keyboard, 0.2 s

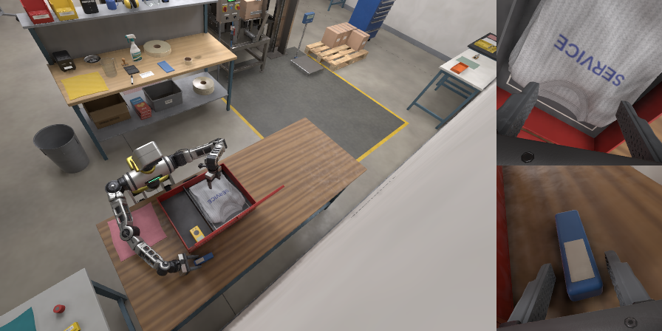R -108 1491 349, 82 48 30, 40 -11 -91, 56. L -47 1301 800, 11 99 -13, 52 6 85, 85. Base. Camera 1512, 11 80 59, 99 -13 0

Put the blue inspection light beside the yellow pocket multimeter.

R> d1 w1
